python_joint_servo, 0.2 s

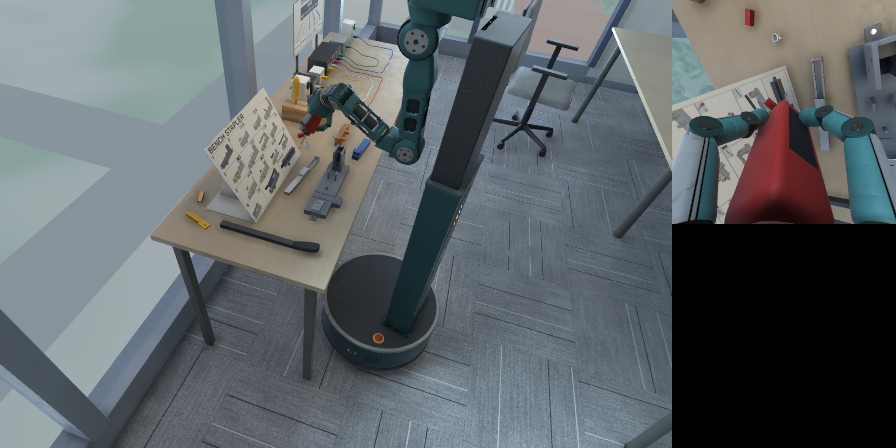R joints -9 -12 134 -36 -71 -133, 424 -24 200, 40 -6 -91, -71 61 -35, 41, tips 0 -27 151, 24 14 152, -28 16 153. Torso joints 763. Base. Camera -261 1054 1024, 31 -62 -72, -86 -51 7
arm.servo_j([-0.157, -0.209, 2.342, -0.620, -1.235, -2.317])
arm.gripper.move(0.041)
arm.move_thumb(0.000, -0.027, 0.151)
arm.move_index(0.024, 0.014, 0.152)
arm.move_middle(-0.028, 0.016, 0.153)
torso.move(0.763)
base.move(0.000, 0.000, 0.000)

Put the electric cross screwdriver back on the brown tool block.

arm.servo_j([0.018, -0.112, 2.285, -0.534, -1.218, -2.386])
arm.gripper.move(0.027)
arm.move_thumb(0.000, -0.004, 0.141)
arm.move_index(-0.004, -0.003, 0.135)
arm.move_middle(0.004, -0.002, 0.135)
